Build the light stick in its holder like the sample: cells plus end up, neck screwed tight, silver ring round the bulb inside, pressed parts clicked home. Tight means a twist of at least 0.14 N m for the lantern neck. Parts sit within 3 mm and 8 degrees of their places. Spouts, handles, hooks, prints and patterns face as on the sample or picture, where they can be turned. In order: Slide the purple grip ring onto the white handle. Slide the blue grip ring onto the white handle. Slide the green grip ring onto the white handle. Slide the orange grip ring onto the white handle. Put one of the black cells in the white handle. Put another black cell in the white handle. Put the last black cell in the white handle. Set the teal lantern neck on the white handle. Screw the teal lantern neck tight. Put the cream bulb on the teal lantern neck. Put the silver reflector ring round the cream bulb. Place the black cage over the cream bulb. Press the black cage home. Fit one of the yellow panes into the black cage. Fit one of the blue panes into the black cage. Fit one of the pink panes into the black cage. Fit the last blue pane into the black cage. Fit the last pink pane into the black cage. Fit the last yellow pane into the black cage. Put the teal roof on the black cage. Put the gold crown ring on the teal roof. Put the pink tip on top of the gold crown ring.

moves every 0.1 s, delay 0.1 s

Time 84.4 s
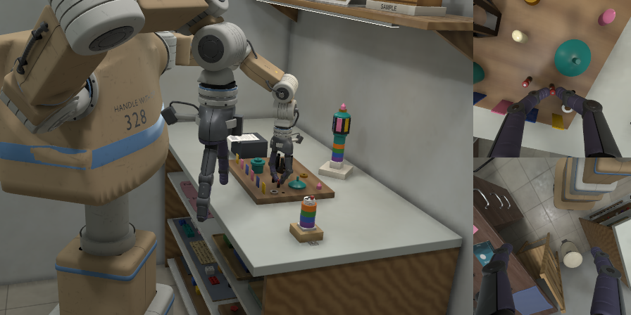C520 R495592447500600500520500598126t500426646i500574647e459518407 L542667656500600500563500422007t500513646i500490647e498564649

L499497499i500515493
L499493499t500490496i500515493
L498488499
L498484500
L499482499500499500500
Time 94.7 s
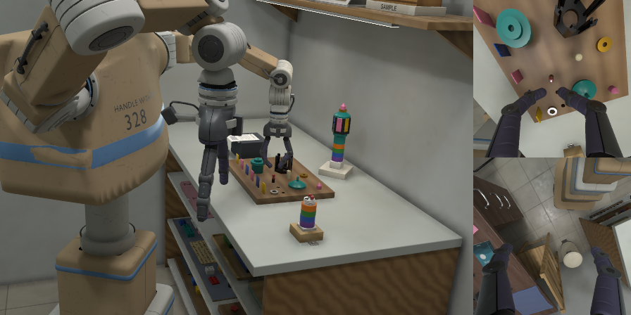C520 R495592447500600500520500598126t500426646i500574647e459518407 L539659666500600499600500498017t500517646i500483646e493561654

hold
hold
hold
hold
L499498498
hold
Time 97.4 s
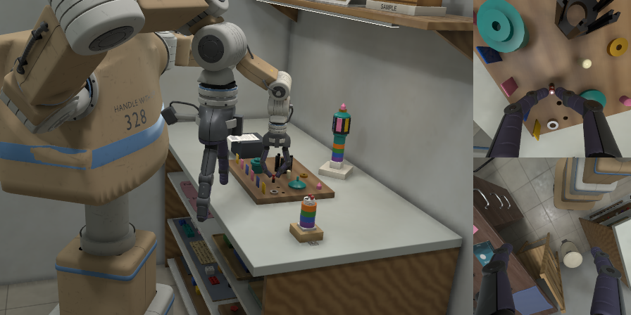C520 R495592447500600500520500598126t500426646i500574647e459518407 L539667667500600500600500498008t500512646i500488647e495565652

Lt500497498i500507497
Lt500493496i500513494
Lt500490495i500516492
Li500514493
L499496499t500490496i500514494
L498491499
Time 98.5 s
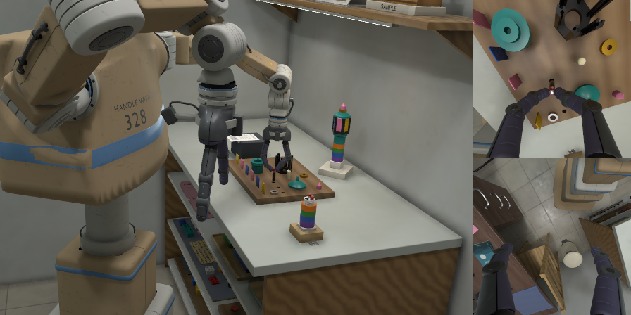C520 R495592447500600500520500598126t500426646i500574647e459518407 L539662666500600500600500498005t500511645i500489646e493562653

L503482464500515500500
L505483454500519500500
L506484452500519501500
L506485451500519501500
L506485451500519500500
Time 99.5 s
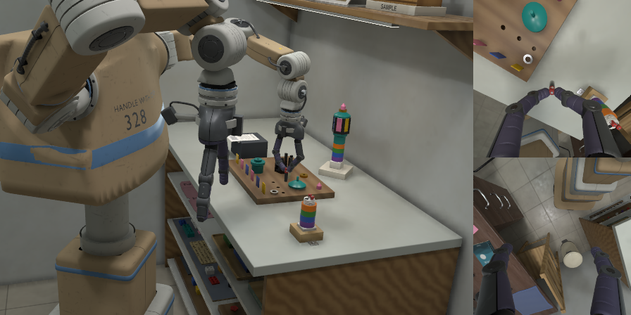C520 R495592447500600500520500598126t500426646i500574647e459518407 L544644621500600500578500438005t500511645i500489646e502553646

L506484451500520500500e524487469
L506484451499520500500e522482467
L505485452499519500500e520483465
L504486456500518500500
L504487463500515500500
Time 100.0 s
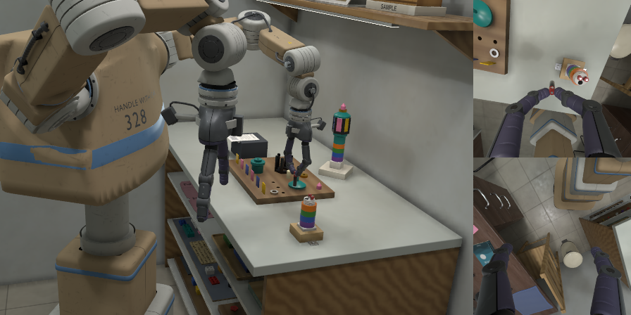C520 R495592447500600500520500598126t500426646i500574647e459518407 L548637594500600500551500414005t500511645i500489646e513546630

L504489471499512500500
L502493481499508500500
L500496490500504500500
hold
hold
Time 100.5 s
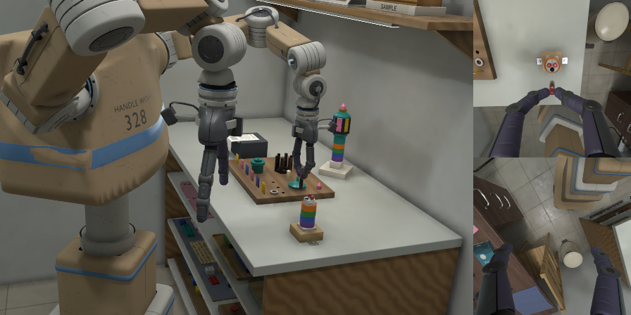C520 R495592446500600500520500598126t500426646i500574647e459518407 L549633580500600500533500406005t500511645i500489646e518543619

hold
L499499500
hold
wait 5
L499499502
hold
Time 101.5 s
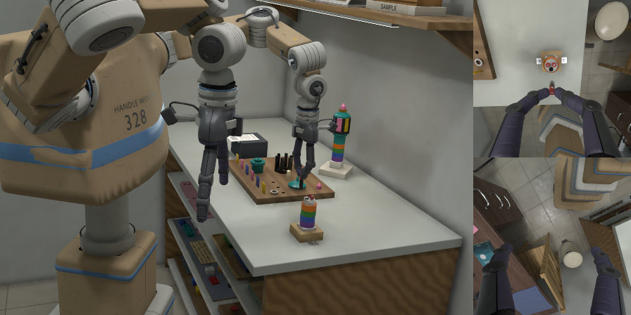C520 R495592446500600500520500598126t500426646i500574647e459518407 L549633580500600500533500406005t500511645i500489646e518543619

hold
hold
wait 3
L504501502
L509504504
L510508504
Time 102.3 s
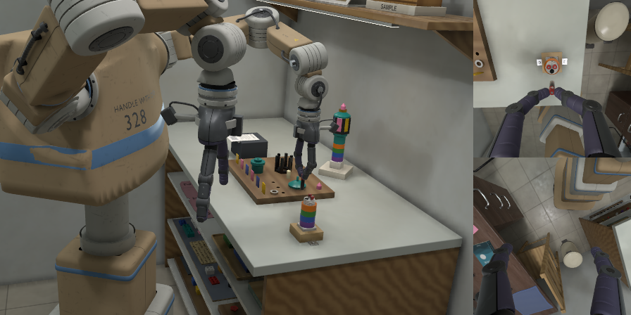C520 R495592446500600500520500598126t500426646i500574647e459518407 L551633581500600500533500406005t500511645i500489646e518543618

L509510503501501499500
L504510502
L500508501
L499505500
hold
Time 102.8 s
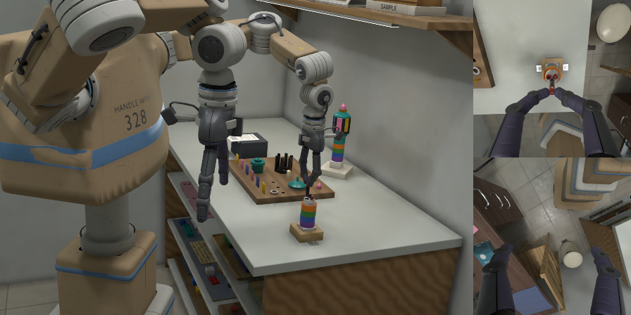C520 R495592446500600500520500598126t500426646i500574647e459518407 L554639582500600501532501405005t500511645i500489646e519546616

hold
hold
L499500501
L499502501
L498504501
L498504501
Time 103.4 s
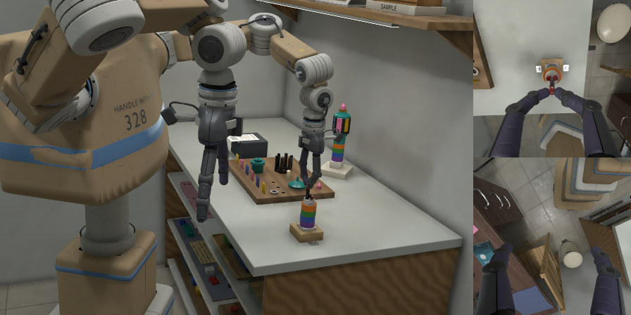C520 R495592446500600500520500598126t500426646i500574647e459518407 L555640582501600501532501405005t500511645i500489646e519547616

L499502500
L499500500
hold
hold
L499503500
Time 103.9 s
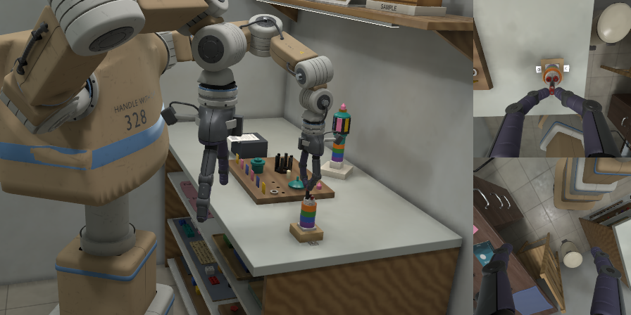C520 R495592446500600500520500598126t500426646i500574647e459518407 L555641582501600501532501405005t500511645i500489646e520548616

L499507500
L498509500
L498510500
L499508500
L499505500
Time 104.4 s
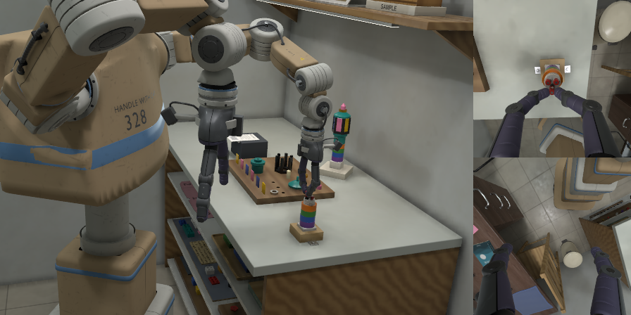C520 R495592446500600500520500598126t500426646i500574647e459518407 L554646582500600501532501405005t500511645i500489646e520551615

L499502500
hold
hold
Lt500493497i500511495
Lt500498499i500504499
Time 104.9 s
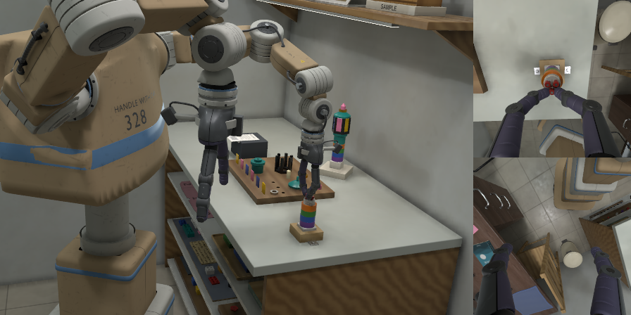C520 R495592446500600500520500598126t500426646i500574647e459518407 L555648582501600501532501405005t500511645i500489646e520552615

Lt500501500i500499500
Lt500503500i500497500
Lt500505500i500495500
Lt500518500i500482500
Lt500524500i500476500
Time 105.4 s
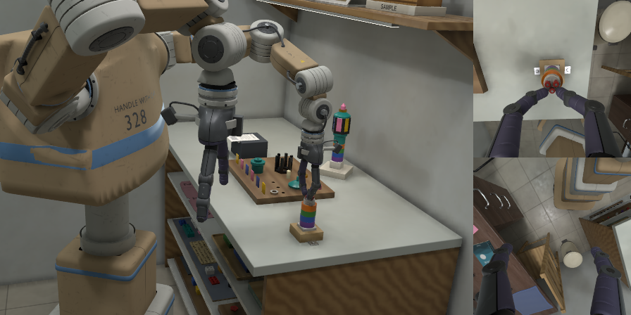C520 R495592446500600500520500598126t500426646i500574647e459518407 L555648582501600501532501405014t500516645i500485646e520552615

Lt500519500i500480500
Lt500510500
hold
hold
hold
L499497500
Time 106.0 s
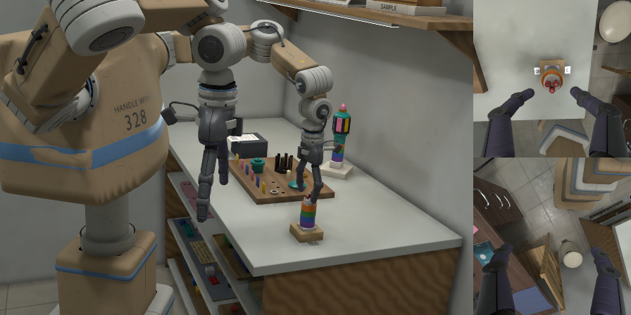C520 R495592446500600500520500598126t500426646i500574647e459518407 L555648582501600501532501405059t500538646i500463646e520552615

L498491500
L498485503500499500500
L494484516500498500500
L490488531500497500500
L487496543500496500500
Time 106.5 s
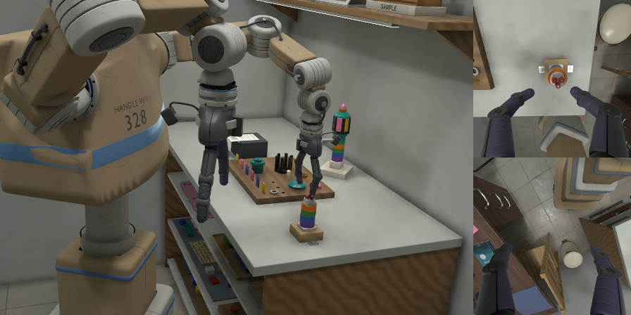C520 R495592446500600500520500598126t500426646i500574647e459518407 L553642586501600501534501406059t500538646i500463646e519549619

L485503549500496501500
L484506550500495500500
L485506549500495500500
L484506550500495500500e476503530
L484506550500496500500e477503525
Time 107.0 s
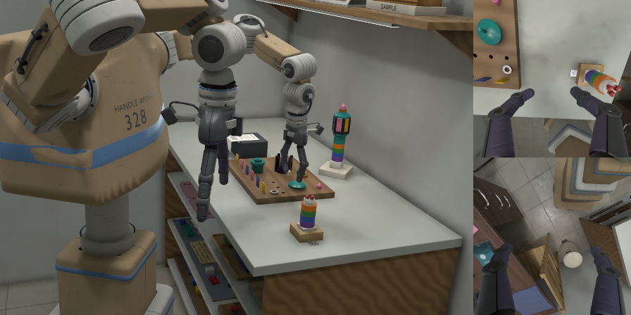C520 R495592447500600500520500598126t500426646i500574647e459518407 L547644610501600500541500409059t500538646i500463646e508550639

L484506550500496500500e476506524
L485506549500495500500e476511522
L485506550501495500500
L485506549501495500500
L485505548500495500500
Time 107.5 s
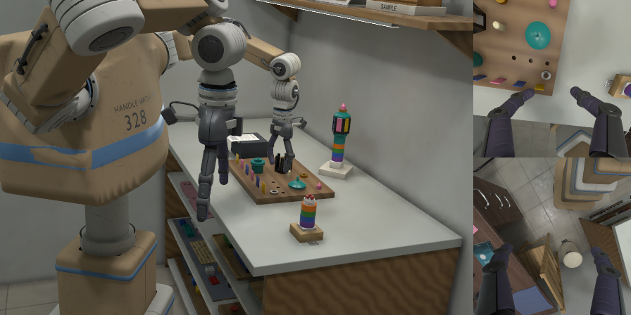C520 R495592447500600500520500598126t500426646i500574647e459518407 L539649641500600500550500413059t500538646i500463646e494554653

L484506550500495500500
L484505549501496500500
L484505549501496500500
L485505549501495500500
L485505548501495500500
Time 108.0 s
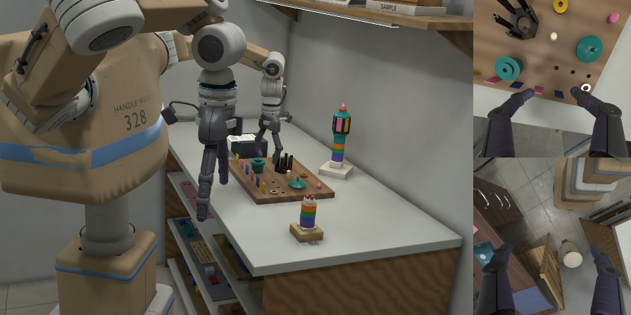C520 R495592447500600500520500598126t500426646i500574647e459518407 L531653669500600499557500418059t500538646i500463646e485558659

L487504541501496500500
L489504536501497499500
L492502526501498499500
L494500516501498500500
L497499507
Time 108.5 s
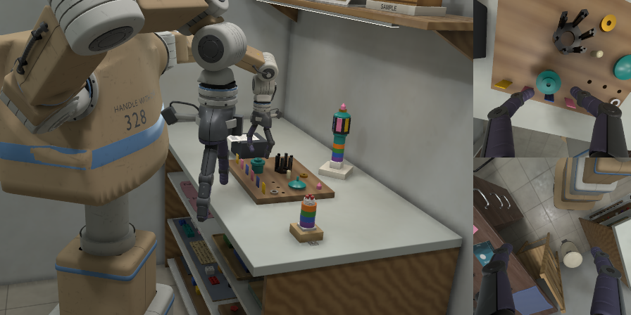C520 R495592447500600500520500598126t500426646i500574647e459518407 L527656688500600500562499422059t500538646i500463646e487561658

hold
hold
hold
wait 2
L498498497
hold
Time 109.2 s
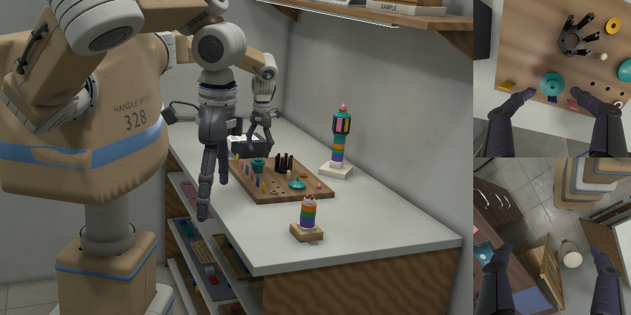C520 R495592447500600500520500598126t500426646i500574647e459518407 L526656690500600500563500422059t500538646i500463646e488562657

hold
hold
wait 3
L499503499
L500509499
L500512499
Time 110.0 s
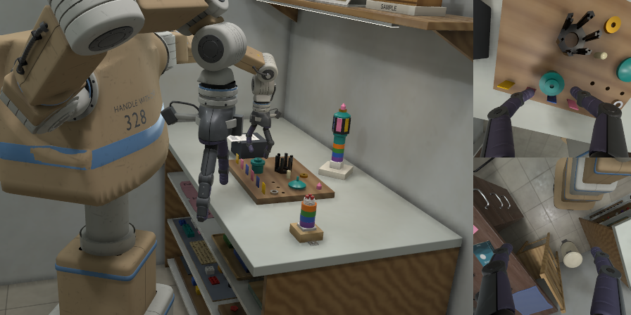C520 R495592447500600500520500598126t500426646i500574647e459518407 L526657689500600500563500422059t500538646i500463646e487562657

L499513499
L499512499
L499509499
L498504499
L498500499
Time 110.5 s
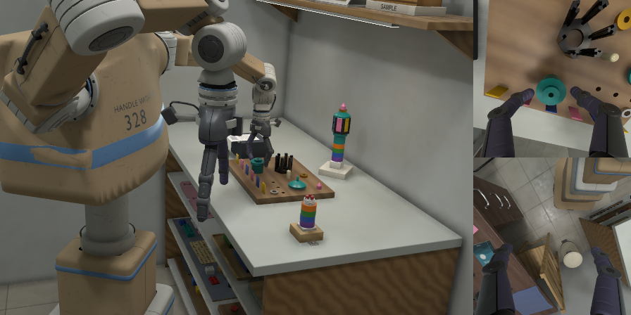C520 R495592447500600500520500598126t500426646i500574647e459518407 L526664690500600500563500422059t500538646i500463646e490566655

hold
hold
Lt500495500i500505500
hold
Lt500495500i500505500
Lt500495500i500505500
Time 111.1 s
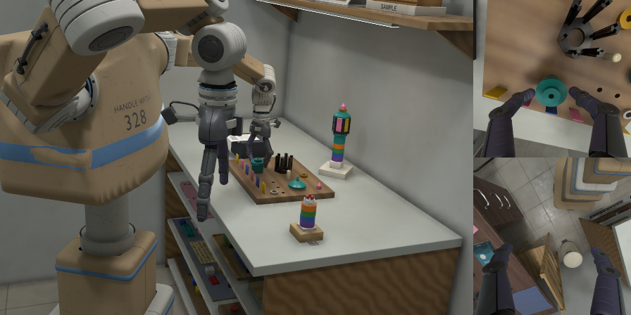C520 R495592447500600500520500598126t500426646i500574647e459518407 L526665690500600500563500422053t500535646i500465646e490566655

Li500505500
Lt500495499i500508498
Lt500485496i500524493
Lt500475492i500537486
L499495499t500473490i500539484
L499489499t500472490i500539484
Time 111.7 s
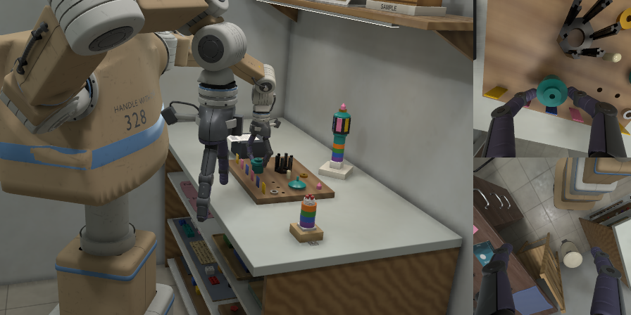C520 R495592447500600500520500598126t500426646i500574647e459518407 L526665690500600500563500422045t500532646i500469646e490566655

L499480498t500472490
L498470497
L502468488500496500500
L507473472499490500500
L512479460499486500500
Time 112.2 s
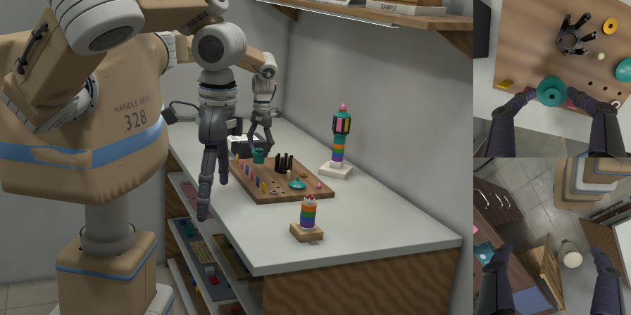C520 R495592447500600500520500598126t500426646i500574647e459518407 L527654688501600500564500424045t500531645i500469646e486560658

L514485454500485501500
L515488451500484501500
L516489450500483500500
L515489450499483500500
L514490452499483500500
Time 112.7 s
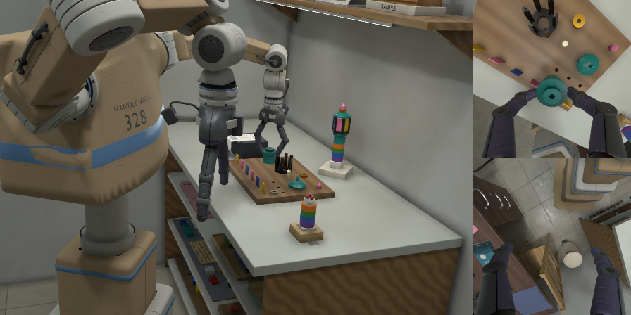C520 R495592447500600500520500598126t500426646i500574647e459518407 L535646663500600501583500445045t500531645i500469646e485557659

L515489451499483500500
L516489450499483500500
L515489451499483500500e525492482
L515489451499483500500e527487478
L515489452499483500500e527487476
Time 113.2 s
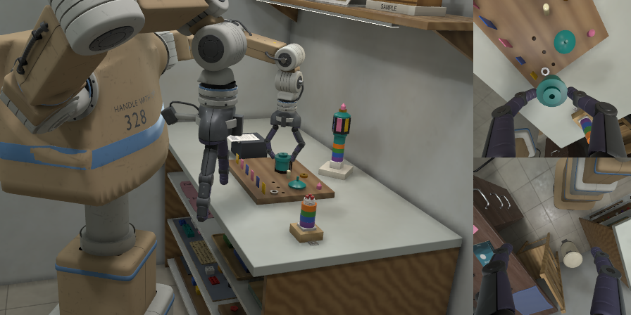C520 R495592447500600500520500598126t500426646i500574647e459518407 L543641637500600500596500474045t500531645i500469646e495554652

L515489452500483500500e527488473
L515489451500483500500e527490470
L516488451499483500500e527488465
L515489451499482500500e526490462
L516490451500481500500e524495461
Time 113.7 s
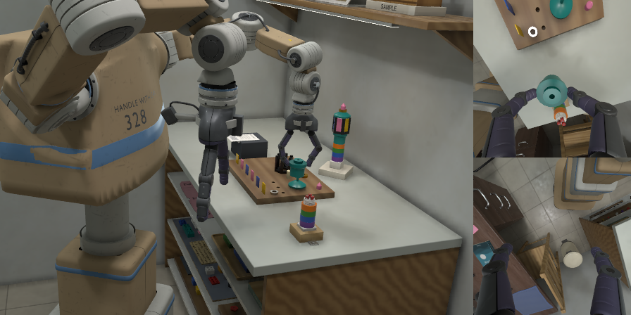C520 R495592447500600500520500598126t500426646i500574647e459518407 L552636610500600500600500505045t500531645i500469646e509547637

L515493451500479500500e522499460
L515496451499475500500e520498456
L514497456499474500500e516499458
L512498461500477499500
L509498469500482499500
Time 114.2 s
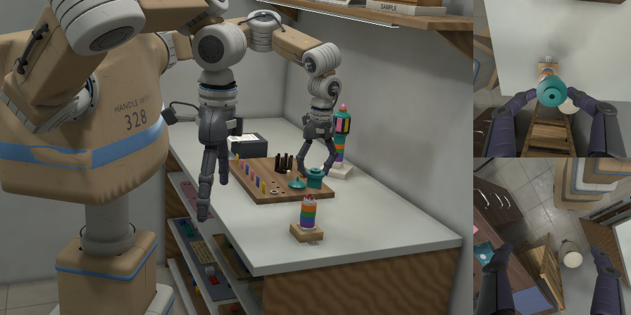C520 R495592446500600500520500598126t500426646i500574647e459518407 L560634584500600500589500545045t500531645i500469646e520545615

L506499480500487500500
L503499489499493500500
hold
L499498500500500499500
L498498501
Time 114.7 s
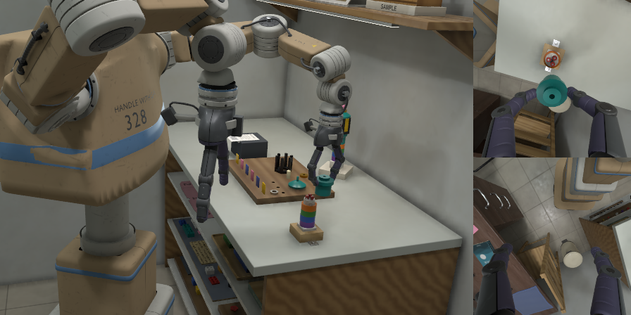C520 R495592446500600500520500598126t500426646i500574647e459518407 L563634574500600500578500563045t500531645i500469646e522547604

hold
hold
L499499501
hold
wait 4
L498499502
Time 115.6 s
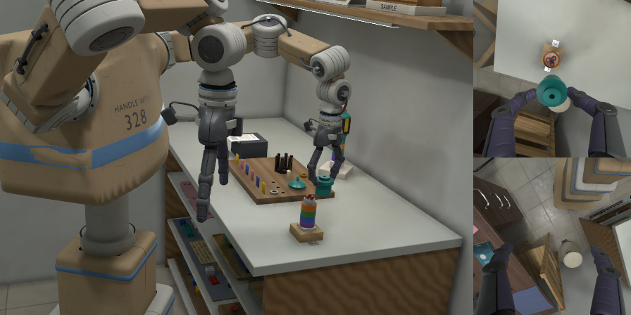C520 R495592446500600500520500598126t500426646i500574647e459518407 L563634574500600500578500563045t500531645i500469646e522547605

hold
hold
hold
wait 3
L494500505e499497503
L490502510
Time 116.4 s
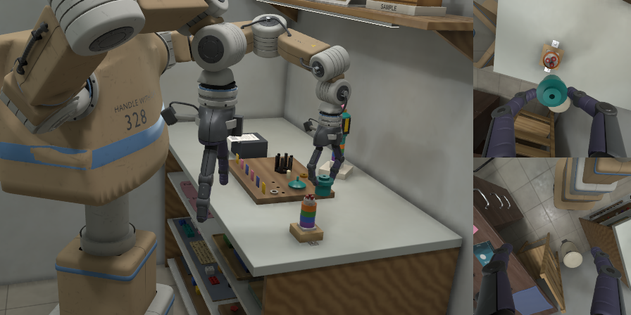C520 R495592446500600500520500598126t500426646i500574647e459518407 L563634574500600500578500563045t500531645i500469646e522547605

L486503515
L484505518
L487507515
L490509509
L494509504
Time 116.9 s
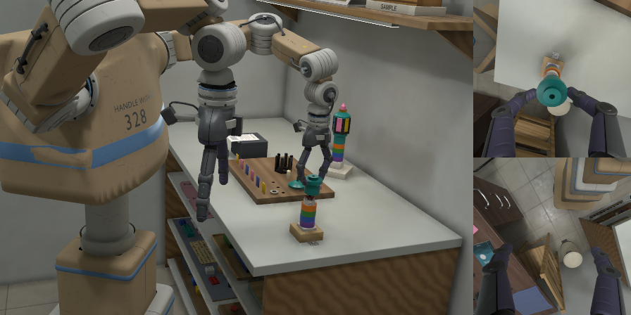C520 R495592447500600500520500598126t500426646i500574647e459518407 L557637582501600500578500562045t500531645i500469646e520547615

L498508502
L499504501
hold
hold
L499500499
L499502499
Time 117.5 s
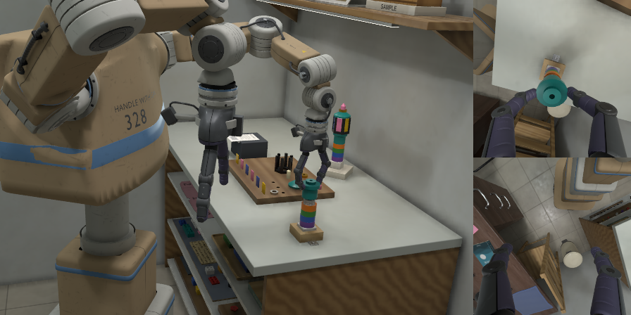C520 R495592446500600500520500598126t500426646i500574647e459518407 L556641583500600500578500562045t500531645i500469646e520549616

L499503500
L499504500
hold
hold
hold
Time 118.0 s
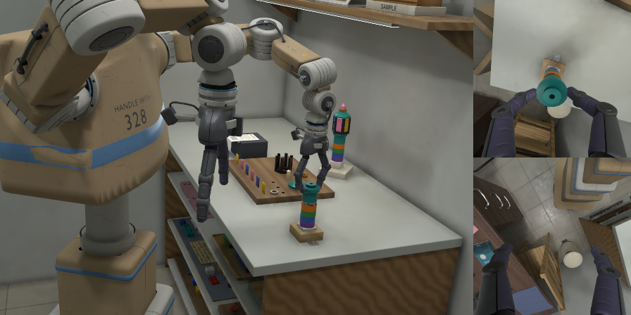C520 R495592446500600500520500598126t500426646i500574647e459518407 L557643582500600500578500563045t500531645i500469646e520550616

hold
hold
L499498500501522500500
L499499500501544500500t500476493i500534488
L499499500500552500500t500479494i500531490
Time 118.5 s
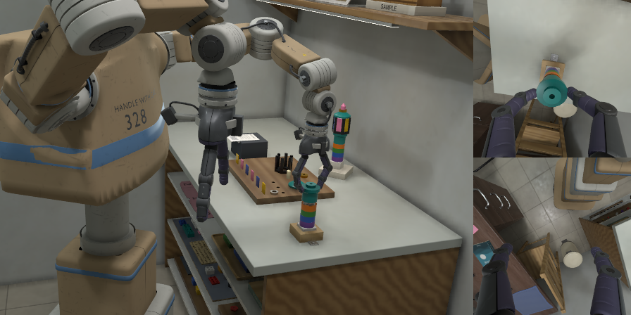C520 R495592447500600500520500598126t500426646i500574647e459518407 L557643583500600500586500552045t500531645i500469646e520550615

L498498500500553500500t500481495i500528492
L498498500500552500500t500482496i500526493
L499499500500553500500t500483496i500524493e501498496
L499499500500552500500t500484496e501502498
L498499500500553500500t500485496i500523494
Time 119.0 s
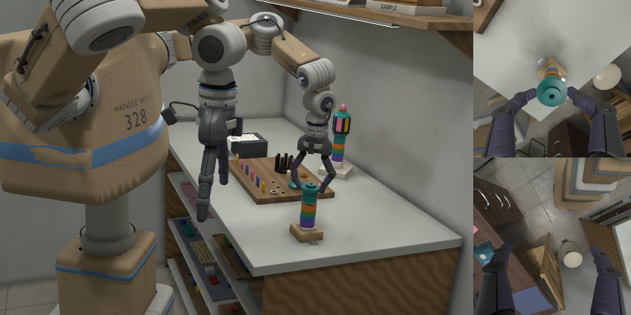C520 R495592446500600500520500598126t500426646i500574647e459518407 L557643582500600500586500449045t500531646i500469646e520547614

L498499501500554500500i500522494e501502497
L499499500500553500500e501504498
L499499500500553500500t500486496
L498499500500553500500e501501497
L498499500500553500500
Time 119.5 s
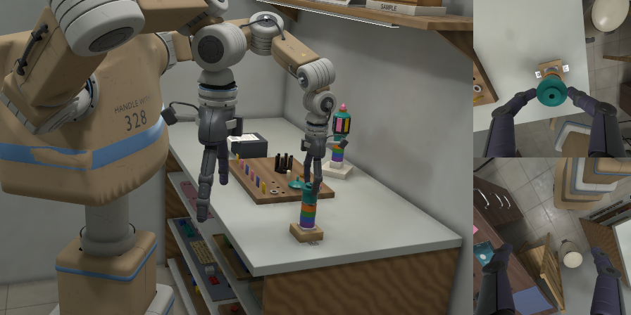C520 R495592446500600500520500598126t500426646i500574647e459518407 L557643582500600500504500400046t500531646i500469646e520546614

L499499501500552500500
L499499501500543500500t500486497i500521495
L499499500500529500500
L499499500500515500500
L498498501500505500500
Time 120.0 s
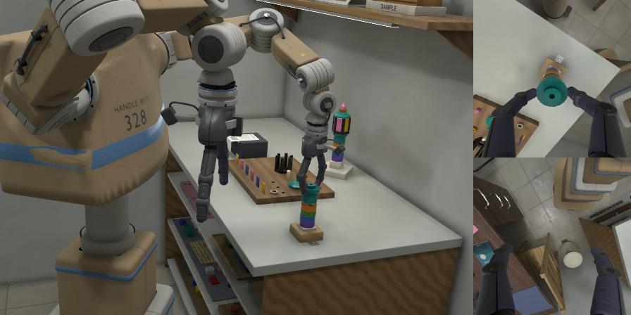C520 R495592446500600500520500598126t500426646i500574647e459518407 L557643582500600500434500425046t500531646i500469646e520544613

hold
L499499501
L499499500
hold
Lt500489498i500516497
Lt500496499i500505499
Lt500501500i500499500
Lt500503500i500497500
Lt500505500i500496500
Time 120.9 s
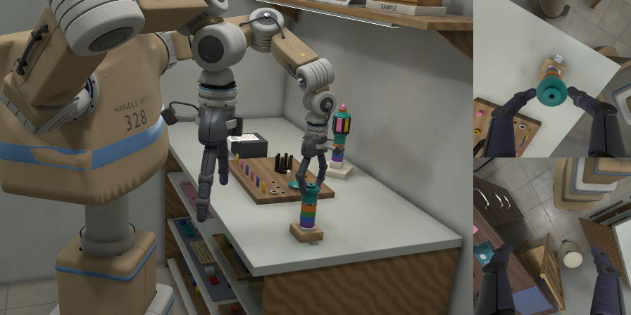C520 R495592446500600500520500598126t500426646i500574647e459518407 L556643582500600500433500426048t500532646i500467647e520544613

Lt500506500i500495500
hold
Lt500502500
Li500499500
hold
L499498500500497499500
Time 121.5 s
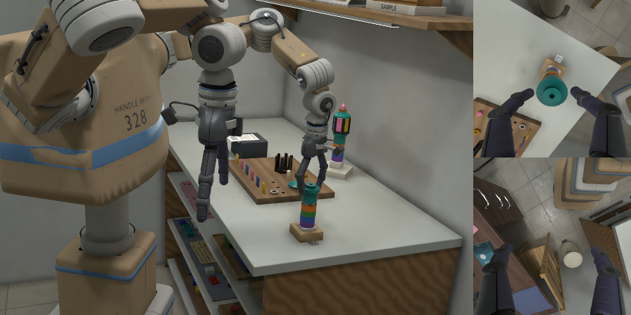C520 R495592446500600500520500598126t500426646i500574647e459518407 L556643582500600500433500426060t500539646i500462647e520544613

L499498500500478499500
L499499500500458500500
L498499500500449500500
L499499500500447500500
L498499500500447500500
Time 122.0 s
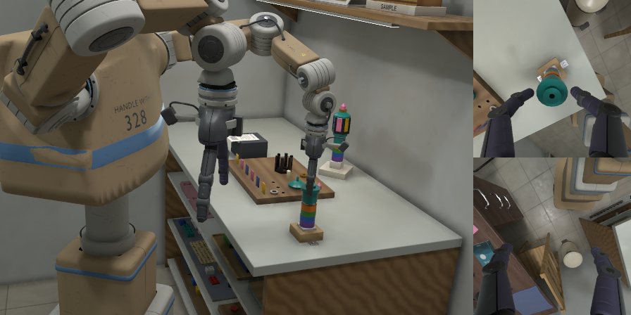C520 R495592446500600500520500598126t500426646i500574647e459518407 L557643582500600500488500401060t500539646i500462647e520547614

L499499500500446500500
L499498500500445499500
L498499500500446499500
L498499500500447500500e501504497
L499499501500447500500
